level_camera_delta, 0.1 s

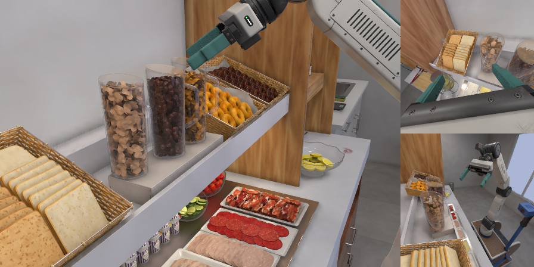R -13 106 672, -82 57 -4, -5 0 100, 110. Camera 437, -1 36 93, 100 2 0

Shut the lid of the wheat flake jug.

done
